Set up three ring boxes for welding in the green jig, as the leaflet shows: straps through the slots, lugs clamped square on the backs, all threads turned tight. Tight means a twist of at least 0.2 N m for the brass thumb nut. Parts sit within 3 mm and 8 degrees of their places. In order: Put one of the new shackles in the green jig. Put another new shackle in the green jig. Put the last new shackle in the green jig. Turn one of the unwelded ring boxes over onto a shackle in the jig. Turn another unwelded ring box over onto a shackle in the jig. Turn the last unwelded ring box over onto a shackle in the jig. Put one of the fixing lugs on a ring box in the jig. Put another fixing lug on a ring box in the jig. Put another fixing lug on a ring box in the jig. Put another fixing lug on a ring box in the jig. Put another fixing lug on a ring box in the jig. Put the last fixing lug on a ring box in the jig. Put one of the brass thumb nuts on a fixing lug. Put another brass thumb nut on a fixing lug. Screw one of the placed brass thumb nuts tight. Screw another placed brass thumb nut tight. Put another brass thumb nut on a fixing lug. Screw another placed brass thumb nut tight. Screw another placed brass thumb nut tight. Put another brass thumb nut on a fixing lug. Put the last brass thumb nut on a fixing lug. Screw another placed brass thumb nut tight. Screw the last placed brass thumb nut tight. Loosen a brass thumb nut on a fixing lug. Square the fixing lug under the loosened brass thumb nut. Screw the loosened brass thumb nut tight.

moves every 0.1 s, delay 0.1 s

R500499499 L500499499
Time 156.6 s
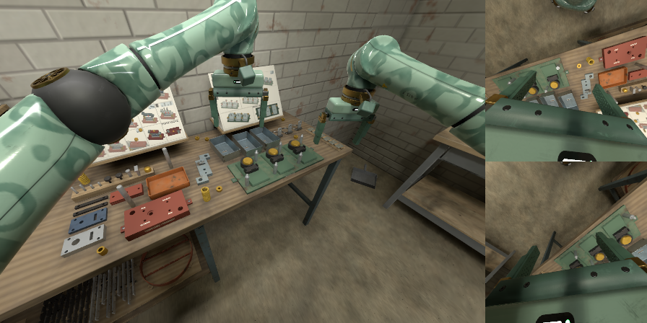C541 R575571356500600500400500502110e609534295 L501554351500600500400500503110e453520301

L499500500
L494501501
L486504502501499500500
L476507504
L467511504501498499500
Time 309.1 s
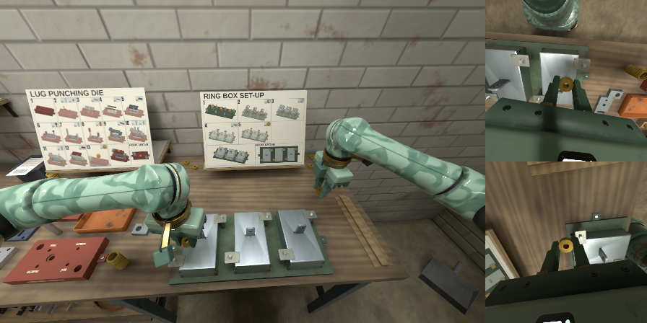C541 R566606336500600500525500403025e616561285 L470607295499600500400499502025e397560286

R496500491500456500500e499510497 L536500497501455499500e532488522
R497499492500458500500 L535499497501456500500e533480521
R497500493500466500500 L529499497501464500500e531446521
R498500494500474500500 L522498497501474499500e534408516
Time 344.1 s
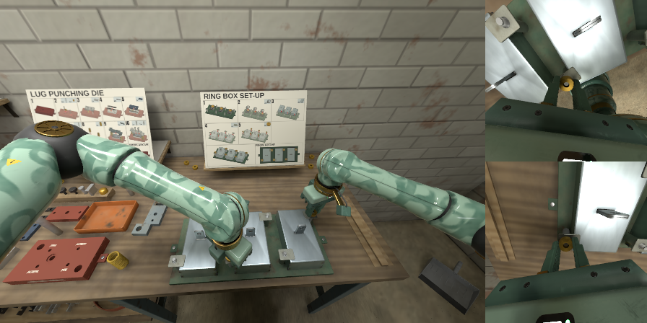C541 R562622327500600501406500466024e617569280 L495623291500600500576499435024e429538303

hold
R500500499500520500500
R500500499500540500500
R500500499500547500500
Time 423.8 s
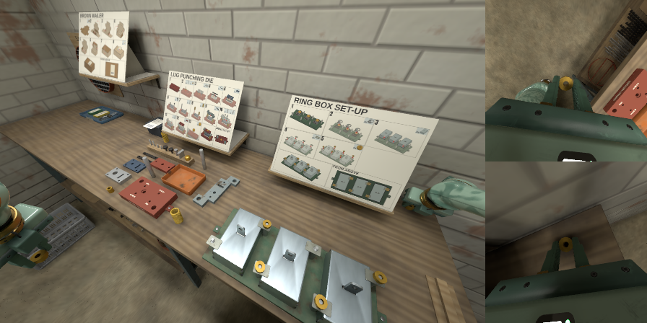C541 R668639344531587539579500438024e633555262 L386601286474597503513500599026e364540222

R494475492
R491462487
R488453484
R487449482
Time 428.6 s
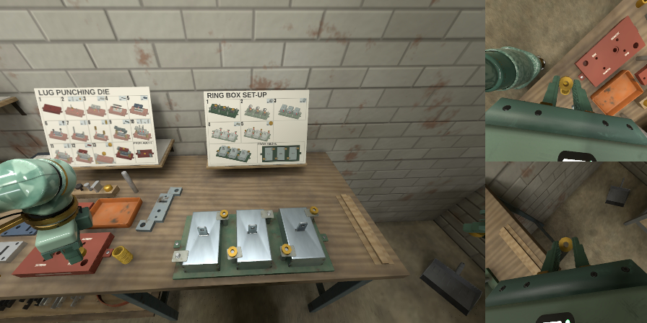C541 R650602302523587544589500454024e637530210 L408603288480597483434500575026e367540247

R442505513500481501500e504506515 L537503504500460500500
R442503513500482501500e505507518 L537502505500460500500
R441503513500482500500 L538502505500460499500
R442504513500481500500 L538502505501460499500
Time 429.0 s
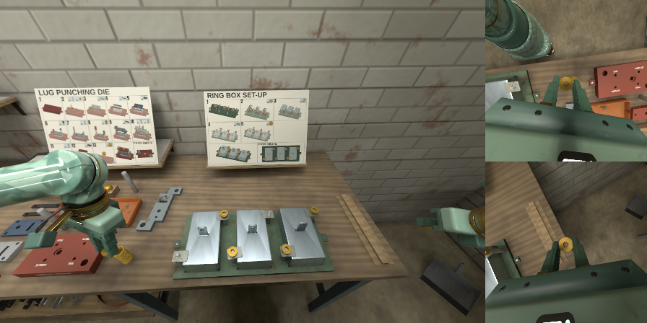C541 R624604308510587548598500481024e639532216 L424604290493596474403499525026e372539260

R442504512500481501500 L537503506501460500500
R441504512500481501500 L537503507501459500500
R442503513501482500500 L537502507501459499500
R442504513500482500500 L536502507501461499500
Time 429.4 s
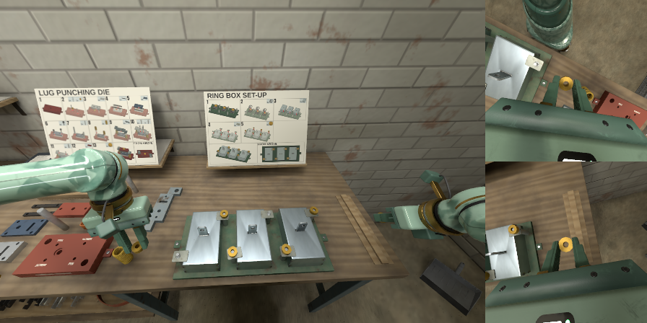C541 R599606314496587549600499509024e641537230 L440606292508597475406499466026e376539268

R442503512500481501500 L534504507501464499500
R442503512500481501500 L526508504501473499500
R442504511500482500500e487517549 L516512500501485499500
R442503511500482500500 L507508499501494499500
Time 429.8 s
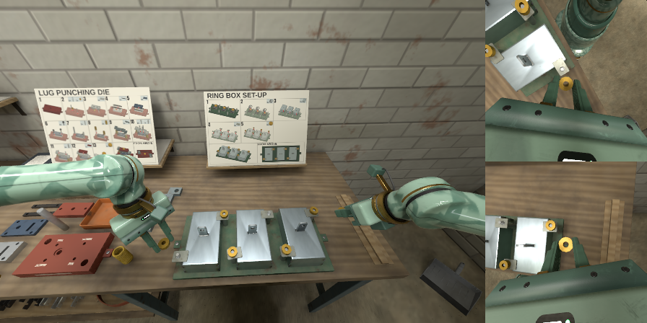C541 R574608319482587546593500536024e639545250 L454608294519597483435499424026e380540273

R444502512501482500500 L501502500
R445503510500483501500 L499500500500499500500
R448503508500484501500 L500500500
R455503504501489501500
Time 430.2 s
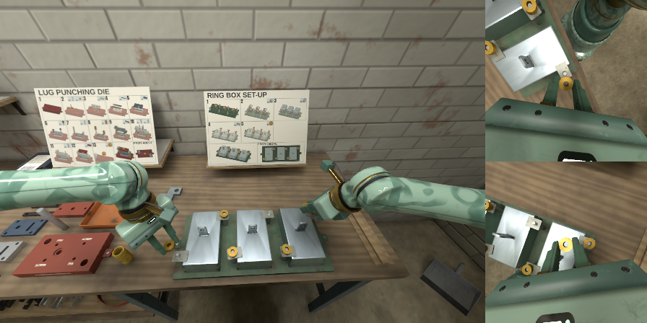C541 R549609325471587540580500559024e629551271 L456610294521596484440500420026e380541274

R464502499501495500500
R471501496500498500500
R477500495
R487500497
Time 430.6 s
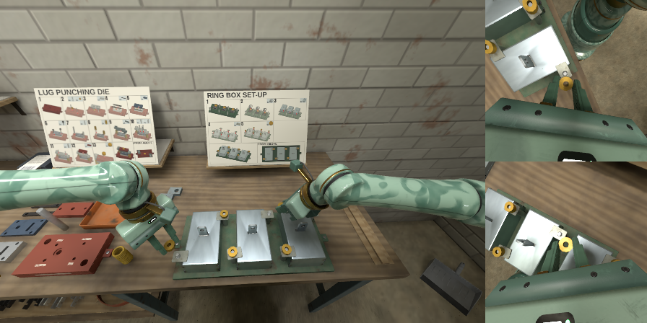C541 R532610325467587537573500568024e619556284 L456610294521597484440500420026e380541274

hold
hold
hold
hold
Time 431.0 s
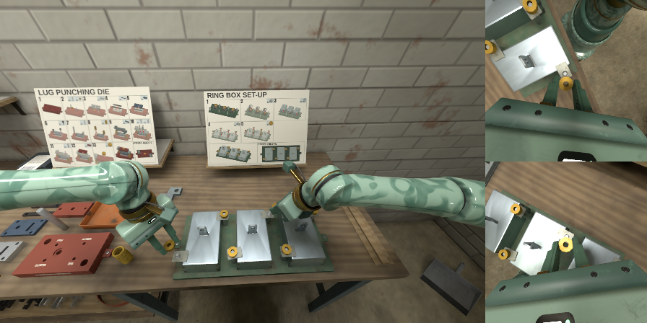C541 R529611325467587536573500568024e617556286 L456610294521596484440500420026e380541274

hold
R500500499
hold
R500499499
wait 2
R497506503 L503508498
R494512507 L505516496
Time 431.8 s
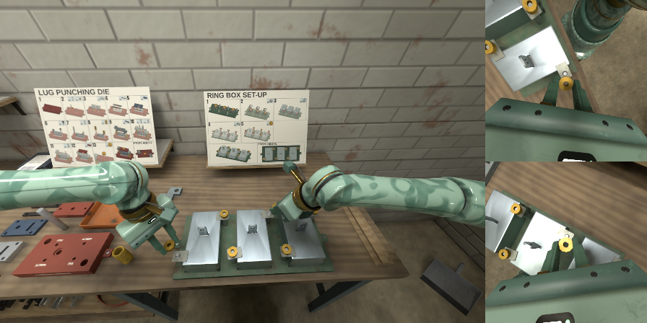C541 R529611324467587536573500568024e617556286 L456610294521596484440500420026e380541274

R493514508 L505517497
R493513507 L503513497
R495509504 L502509498
R498505501 L501506499
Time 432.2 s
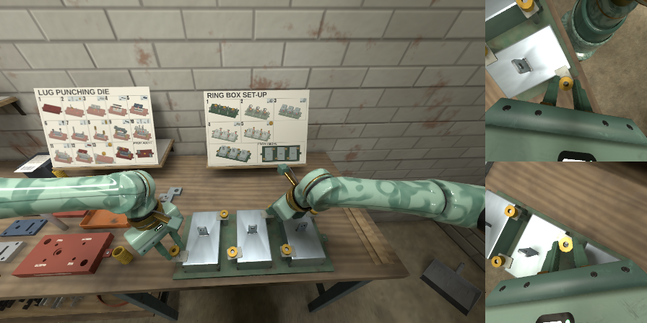C541 R526616328467587536573500568024e613560288 L458616293521596484440500420026e382544275

R500503500 L500505499
L500505499
L500506499
L500508499
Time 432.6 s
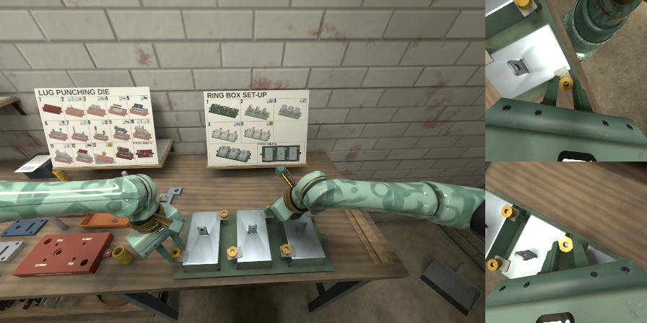C541 R526618328467587536573500568024e613561288 L458618293521596484440500420026e382546276

hold
L500508499
R500499500
hold
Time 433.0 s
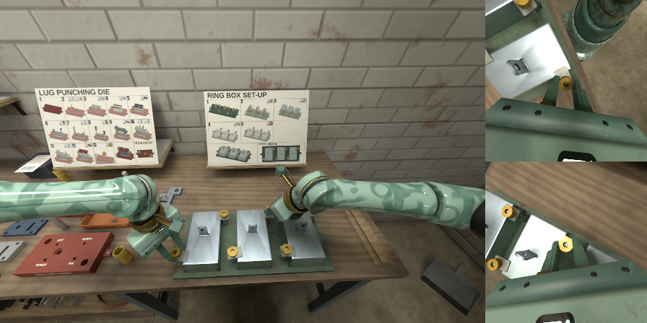C541 R526618328467587536573500568024e613561288 L458619293522596484440501420026e382546276

hold
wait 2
R499499500
hold
hold
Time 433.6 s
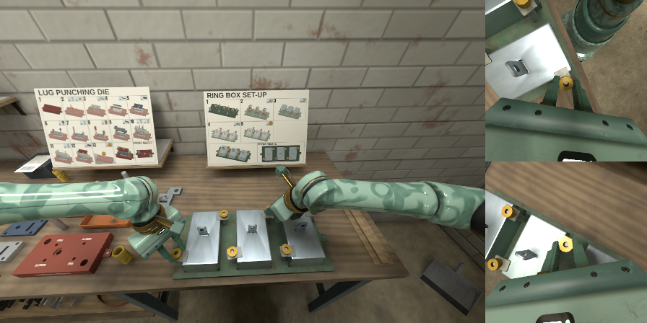C541 R525618328467587536573500568024e612561288 L459620293522596484440501420026e382547276

hold
R500501500
R500503500
R499504499
R499505499
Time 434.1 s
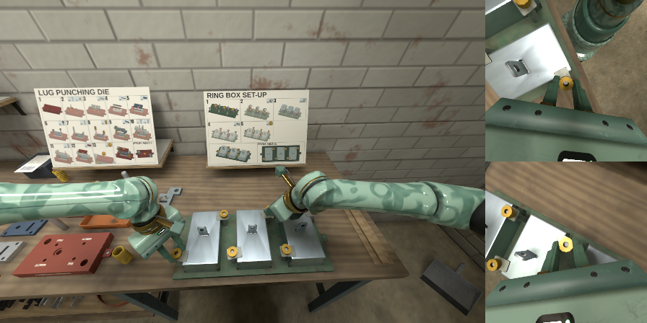C541 R526619328467587536573500568024e612561288 L459620293522596484440501420026e382547276

R499506499
R500505499
R499505500
R500499500 L500500500500500500500
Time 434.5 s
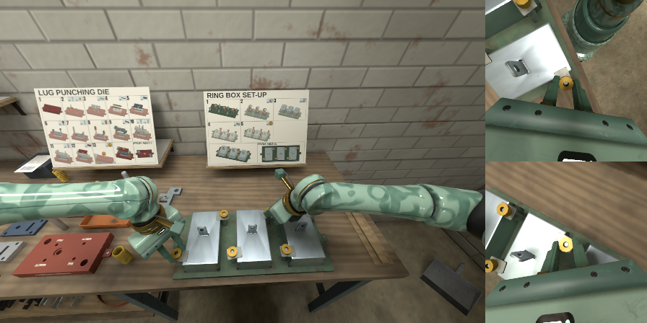C541 R525621328467587536573500568024e612563288 L459620293522596484440500420026e382547276

hold
hold
hold
hold
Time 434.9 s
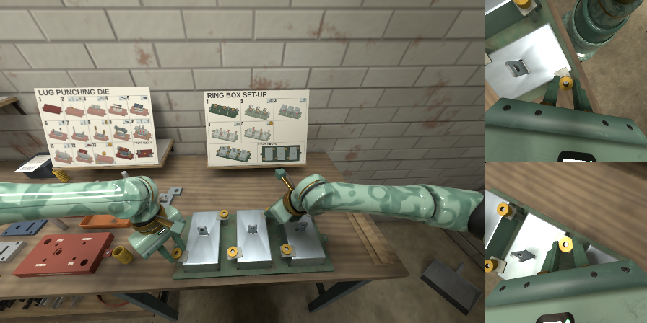C541 R526621328467587536573500568024e612562288 L459620293522596484440500420026e382547276

hold
R499500500500500500518 L499500500500500500516
hold
hold
hold
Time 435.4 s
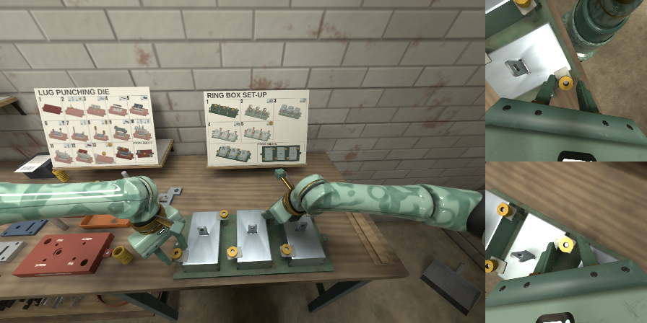C541 R525621328467587536573500568042e612562288 L459620293522596484440500420042e382547276

L501499499
R500500499497497497500 L501498499503498503500
R500500499494493493500 L501498500506496507500
R500500500491490490500 L500500500507494511500
R501501500490489489500 L500501500507493513500
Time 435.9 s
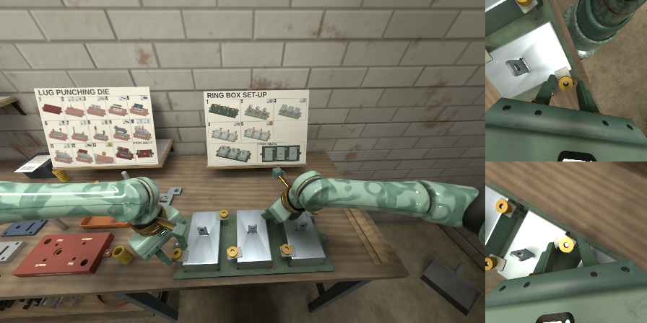C541 R525621328469590531570499571042e610561290 L459619293517598489442501418042e383546277

R501501499490489488500 L501501501507495511500e517490518
R501501499490489487500 L500500500505496508460e521474519
R500501499491488486500 L498500500503497505460e514474513
R500501499492488486500 L499499500501499502470
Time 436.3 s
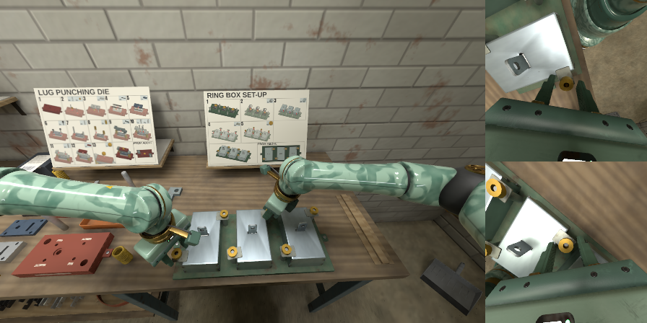C541 R526622328482598513557500582042e602556297 L459620293502600499449500414029e391539285

R500500500493491488500 L499499501
R500500500495493491460
R501500499498496495460
R500500500499499498464
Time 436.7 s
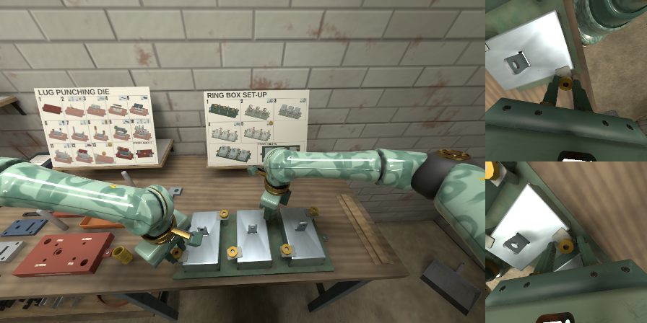C541 R526622328498600501544500590036e593552303 L459620293501600500450500413026e392536286

R500499500
hold
hold
R500499500500520500500 L499499501500523500500
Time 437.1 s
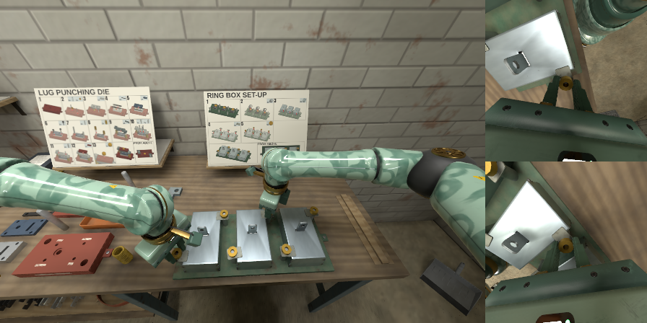C541 R526622328500600500543500590026e592552303 L459620293501600500450500413026e392536286

R500500500500541500500 L499499501500546500500
R500500500500549500500 L499499501500555500500
R500500500500548500500 L500499501500554500500
R500500500500549500500 L500499502500555500500
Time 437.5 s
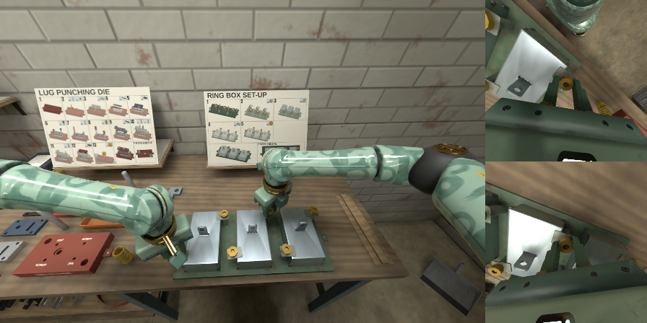C541 R526622328500600500585500552026e592550304 L459620293501600500409500460026e392538286

R500500500500550500500 L500499502500556500500
R500500500500549500500 L501499502500555500500
R500500500500548500500 L501499502500555499500
R500500500500548500500 L501499501500555499500
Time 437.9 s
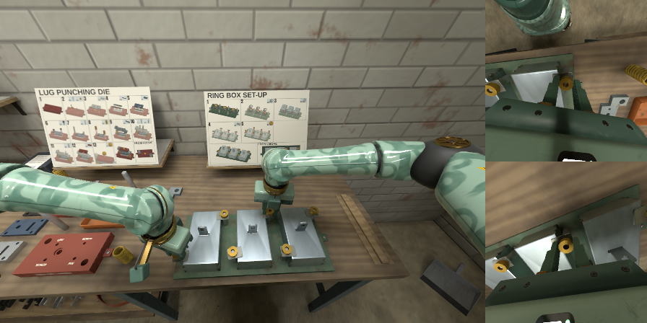C541 R526622328500600500598500481026e591547305 L458620293500600499408500540026e391539285

R500500500500549500500e497489502 L502499501500555499500
R500500500500549500500 L502500501500555499500
R500500500500549500500 L502500501500555499500
R500500500500549501500 L503500500500555499500
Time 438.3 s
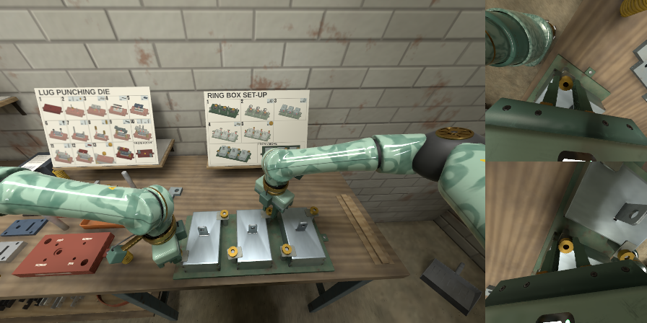C541 R526622328500600500560500420026e590543305 L458620293500600500466500594026e390541285

R500500500500549501500 L503500500500556499500
R500500500500548500500 L503500500499555499500
R500500500500549500500e494488502 L503500499499555499500
R500500500500549501500 L503500499499555499500
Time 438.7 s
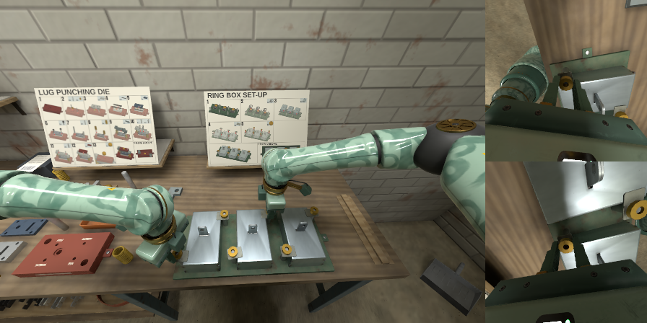C541 R526622328500600500491500400026e589539306 L458620294500600501545499589026e390543284

R501500500500549501500 L503500498499555499500
R501500500500549500500 L503500498499556499500
R501500500500549500500 L502500498499555500500
R501500500500550500500 L502500498499556500500
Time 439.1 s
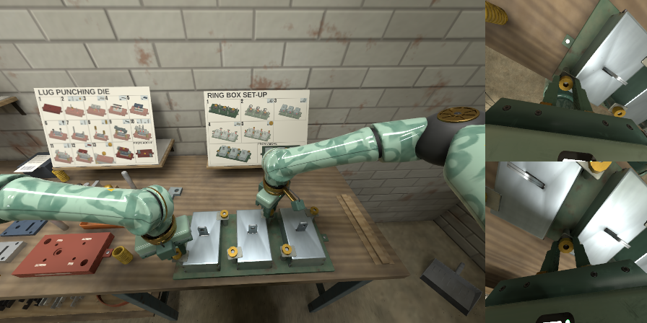C541 R526622328500600500426500433026e587534306 L458620294500600501596499528026e389546283

R501500500500549500500 L502500497498555500500
R501500500500549500500 L501500497499555500500
R501500500500549500500e493486500 L501500497499556500500
R501500500500549500500e496492500 L501500498499556500500
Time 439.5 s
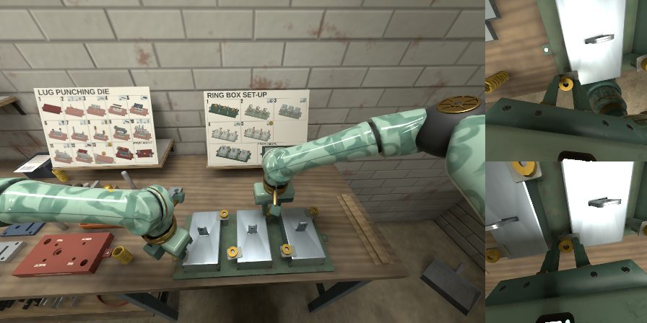C541 R526622327500600500400500500026e584530307 L459620294501600501586500449026e389548282

R501500500500549500500e499498500 L500500498499555500500
R501500500500549500500 L500500498499555500500
R501500500500545500500 L500500498499552500500
R501500500500529500500 L500500498499532500500
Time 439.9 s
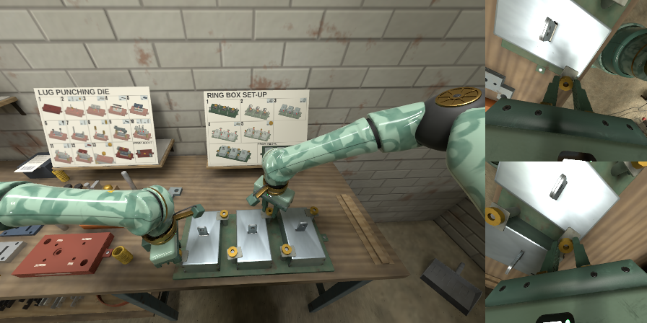C541 R526622328500600500426500567026e582527307 L459620294501600501521500402026e388550282

L500500499499511500500
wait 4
L499500498
hold
hold
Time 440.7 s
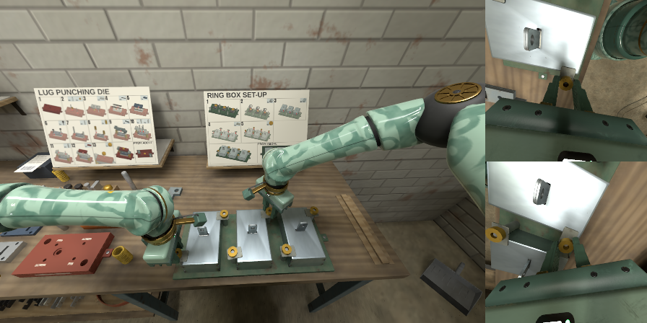C541 R526622328500600500438500579026e581525307 L459620293501600501502501400026e388551281

R501499500500500500510 L500499498499501500510
R501499500500497500500 L500499499499497500500
R500499499500478500500 L500499499500478501500
R500499499500458500500 L500499500500457501500
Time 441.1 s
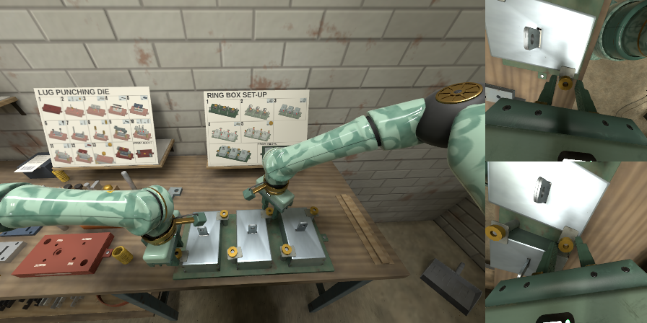C541 R526622328500600500434500575036e581525307 L459620293501600500508500400036e388551281

R500499500500448500500 L500499500500447500500e500491502
R500500500501447500500 L500499500500445500500
R500500499500447500500 L500500500500445500500
R500500499500446500500 L500500499500444500500
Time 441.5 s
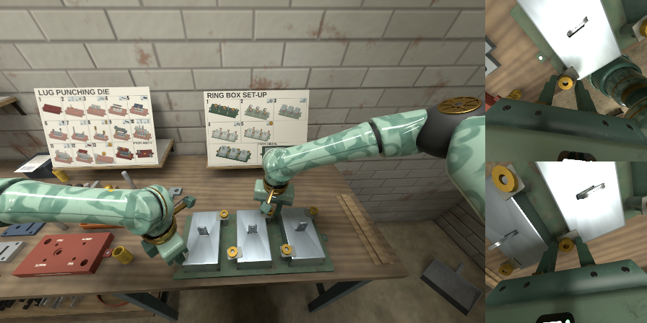C541 R526622328500600500400500508036e584530307 L459620293501600500576499435036e389548282

R500500500500447500500 L500499500500445500500
R500500500500446500500 L501499500500445501500
R500500500500446500500 L500500499500445501500
R500500499500446500500 L500500500500445500500
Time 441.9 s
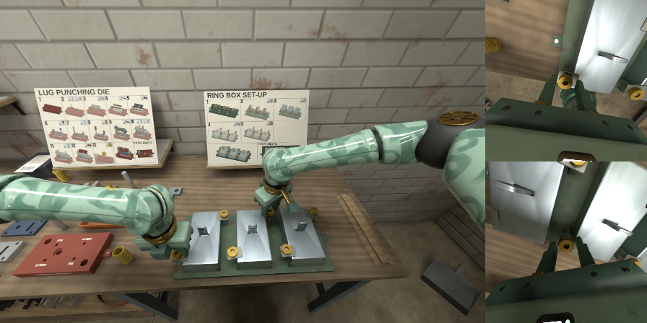C541 R526622328500600500425500434036e587536306 L459620293501600500599499513036e389546283

R499499499501447500500 L500499500500445500500
R499499500501446500500 L500499499500444501500
R500500500500447500500 L500500499500445501500
R501500500500447500500e502507499 L500500500500445500500
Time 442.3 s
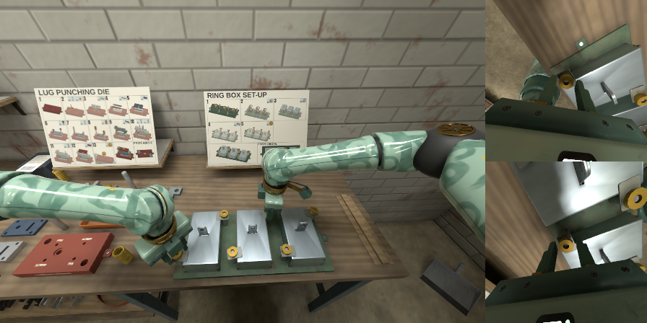C541 R526622328500600500496500400036e589541305 L459620293500600500558500582036e390544284

R500500499500446500500 L500500500500444500500
R499499499501446500500 L500499500500445500500
R500500500501446500500 L500499500500445500500
R500500500500446500500 L500499499500444500500
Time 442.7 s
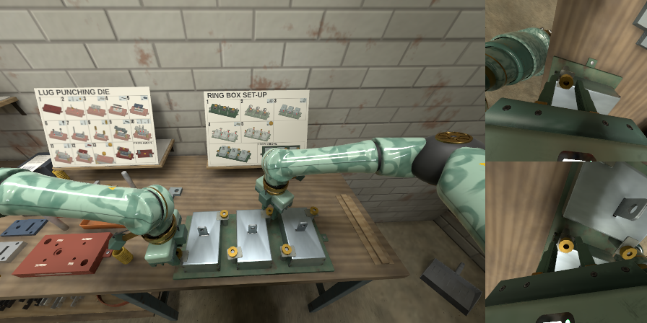C541 R526622328500600500570500428036e590545305 L459620293501600500479500598036e390542284

R500500499500446500500 L500500499500445500500
R500499499501446500500 L500500500500445500500
R500499500501447500500 L500500500500445500500
R500500500500447500500 L500499499500445500500
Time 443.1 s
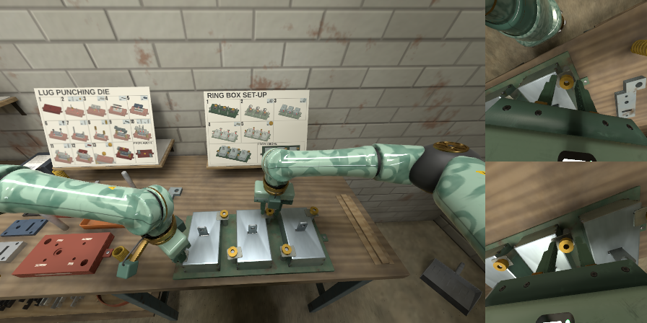C541 R526622328500600500600500502036e592549304 L459620293501600500413501549036e391540285

R500500500500447500500 L500499499500446500500
R500500499500446500500 L500499500500445500500
R500499499501447500500 L500500500500445500500
R500500499501450500464e501505499 L500500500500448500464
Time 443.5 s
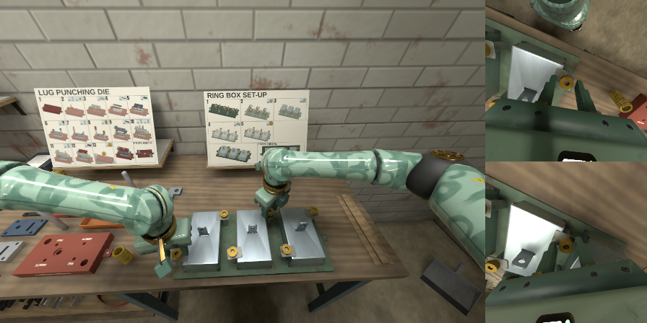C541 R526622328500600500569500573036e592553303 L459620293501600500405501470036e391538285

R500500500500468500500 L500500500500467500500
R500500500500491500500 L500499500500491500500
R500500500500520500500 L501499500500521500500
R500500500500544500500 L501499500500544500500
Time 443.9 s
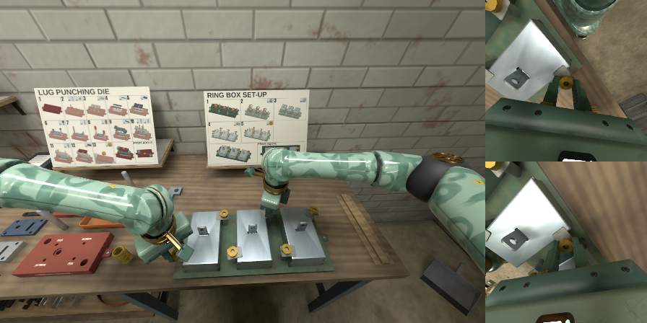C541 R526622328500600500541500591024e592554303 L459620293500600500420500440025e392537286

R500500500500554500500 L501499500500554500500
R500500500500556500500 L501499500500557500500
R500500500500556500500 L501499500500557500500
R500500500500555501500 L501499500500556500500
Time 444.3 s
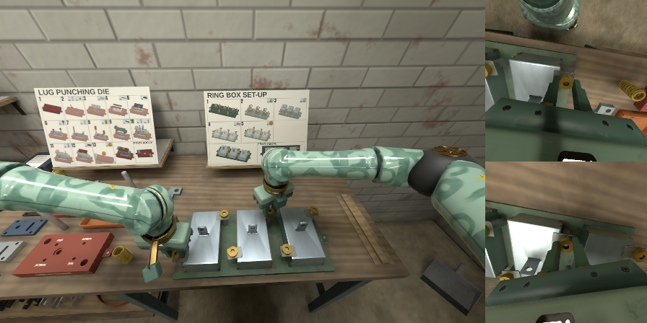C541 R526622328500600500594500534024e592551304 L459620293500600500401500514025e391539285

R500500500500555501500 L501499500500556500500
R500500500500555500500 L501500500500557500500
R500500500500556500500 L502500500499558500500
R500500500500555501500e497488502 L502500500499556500500
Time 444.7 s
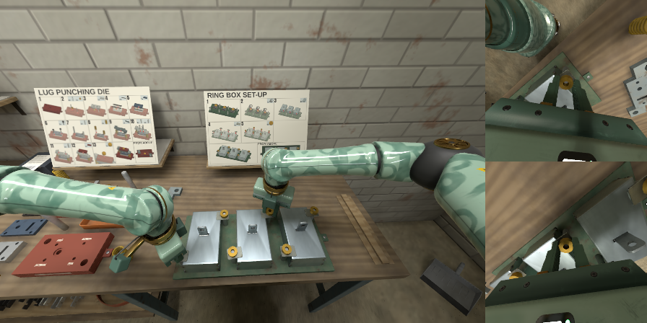C541 R526622328500600500588500453024e591547304 L458620293500600500445500583025e391541285

R500500500500556501500 L502500499500556499500
R500500500500556501500 L501500499500557499500
R500500500500556501500 L500500499500557499500
R500500500500556501500 L501500499500556500500
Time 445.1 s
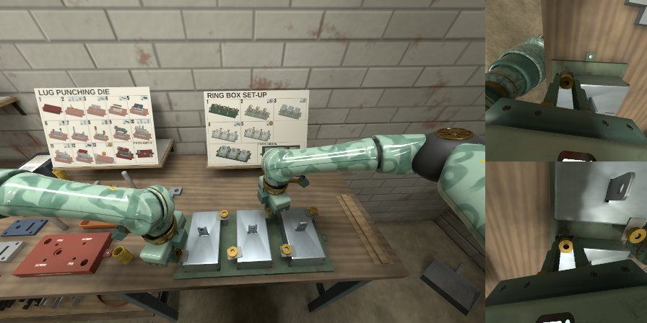C541 R526622328500600500525500403024e590543305 L459620293500600500524500597024e390543284

R500500500500556501500 L501500499500556500500
R500500500500555500500 L501500500499555500500
R500500500500556500500 L501500500499556500500
R500500500500555501500 L501500500500556499500
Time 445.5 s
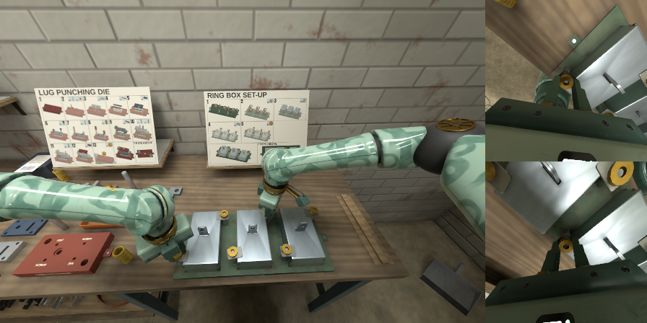C541 R526622328500600500444500417024e588539306 L459620293500600500589500546024e390545284

R500500500500555500500e495486501 L501500500500555499500
R500500500500556500500 L501500500500556499500
R500500500500555500500 L501500500499555499500
R501500500500555500500 L502500500499555500500
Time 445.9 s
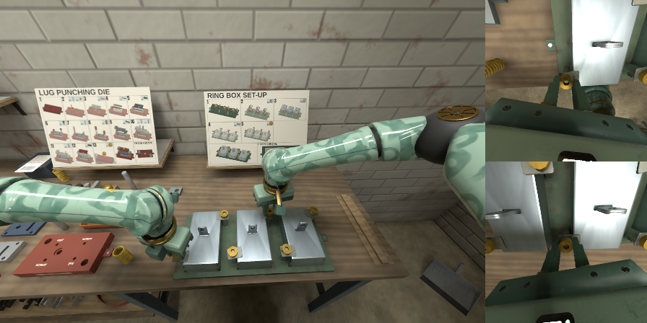C541 R526622328500600500401500486024e586534307 L458620293500600500594500465024e389547283

R501500500500555500500 L502500500500555499500
R501500500500556500500 L502500499500556499500
R501500500500556500500 L502500499500556499500
R501500500500552500500 L502500499499552499500
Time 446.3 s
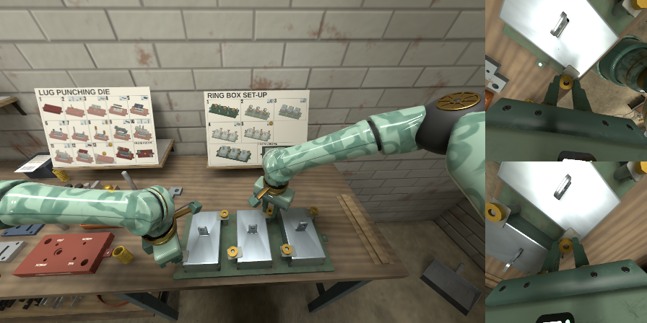C541 R526622328500600500423500564024e583529307 L458620294500600500537500407024e389549282

R501500500500533500500 L502500499499533499500
L503500499499512499500
hold
hold
